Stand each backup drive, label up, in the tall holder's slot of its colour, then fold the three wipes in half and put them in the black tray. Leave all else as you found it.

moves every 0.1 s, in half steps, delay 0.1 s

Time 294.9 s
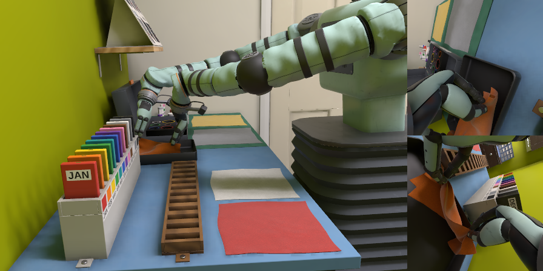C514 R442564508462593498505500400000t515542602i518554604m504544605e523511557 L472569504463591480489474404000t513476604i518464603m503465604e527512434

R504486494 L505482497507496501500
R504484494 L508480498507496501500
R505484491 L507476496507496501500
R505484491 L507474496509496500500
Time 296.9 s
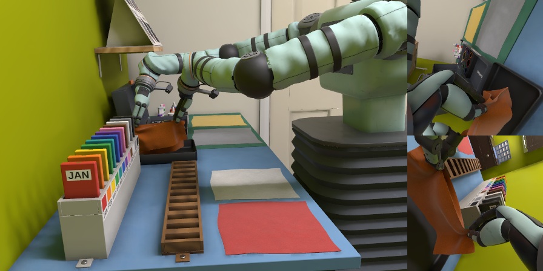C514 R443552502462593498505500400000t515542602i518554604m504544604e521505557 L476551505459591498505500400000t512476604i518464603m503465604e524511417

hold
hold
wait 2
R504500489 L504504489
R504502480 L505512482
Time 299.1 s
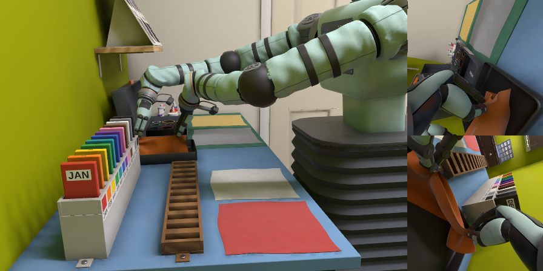C514 R442564508462593498505500400000t515542602i518554604m504544604e523511557 L475564511460591498504500400000t512476604i518464603m503465604e527517424

R502506521 L502506521
R503506521e498498501 L503504519
R503502512 L503502512
hold
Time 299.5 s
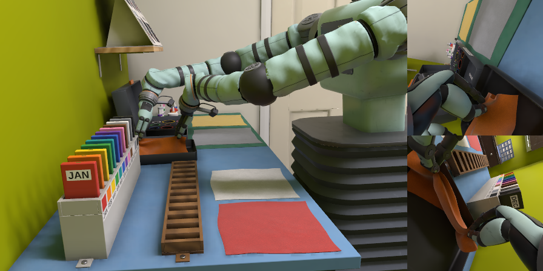C514 R442566513462593498505500400000t515542602i518554604m504544604e523512558 L475566516459591498504500400000t512476604i518464603m503465604e528517430

R503496496502500499500
hold
hold
R504490494 L503488492
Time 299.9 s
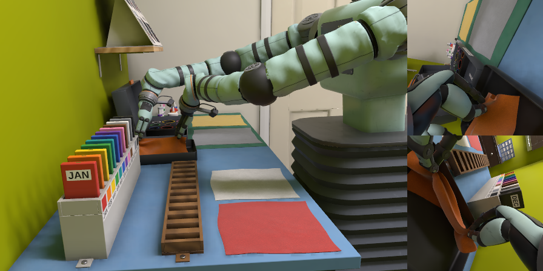C514 R442566513463593499505500400000t515542602i518554604m504544604e523511558 L475566516459591498504500400000t512476604i518464603m503465604e528517430

R504482489 L503480488
R504476485 L503476483
R505472482 L504472480e489486478
R504470480 L504468480
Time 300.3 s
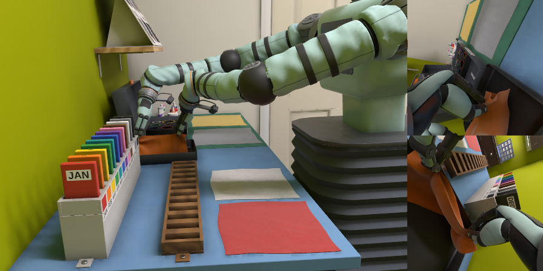C514 R442563511463593499505501400000t515542602i518554604m504544604e523510558 L475563513459591498505500400000t512476604i518464603m503465604e527517427

R504468480 L503468479t501492498i499504498
R504466480 L503468479
R506466479 L505468478
R506468479 L504470476t501493498
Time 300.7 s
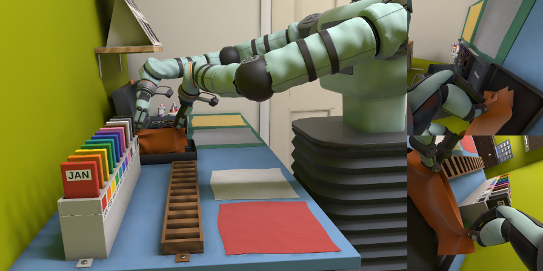C514 R442556506463593499505501400000t515542602i518554604m504544604e522507558 L475556509459591498505500400000t512475604i517464603m503465604e525514422

R505472478 L503472474
R503474474 L504474471
R503476474 L504476467
R505476473 L504478462
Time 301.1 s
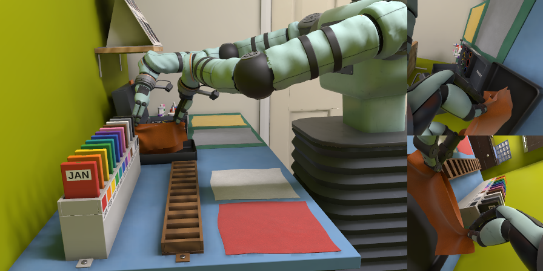C514 R443551502463593499505501400000t515542602i518554604m504544604e521505557 L476551503459591498505500400000t512476604i517464603m503465604e524511416

R505478473 L504480462
R505484473 L505484464
R504488476 L504488467
R504494480 L502494468
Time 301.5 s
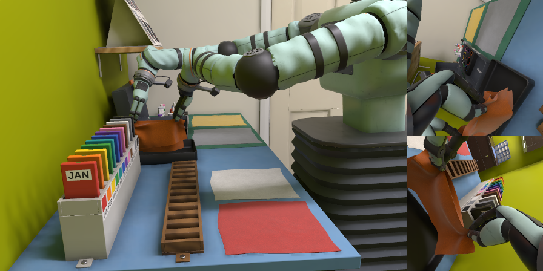C514 R443547496463593499505501400000t515542602i518554604m504544604e520503555 L476548496459591498505500400000t512476604i517464603m503465604e524510408

R505498482 L500500469
R506502484 L502504472
R504504485 L503504474
R504506489 L501506479
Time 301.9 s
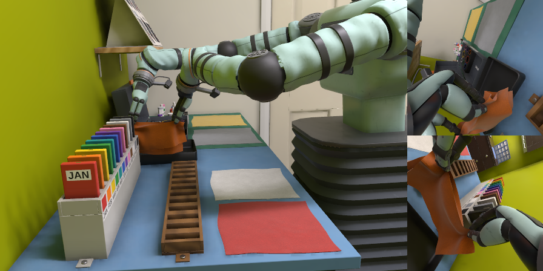C514 R443548492463593499505500400000t515542602i518554604m504544604e519503553 L476548489459591498504500400000t512476604i517464603m503465604e525511402

R503508492 L502508486
R503510496 L503510492
R504510500 L502510499
R504512500 L503512501
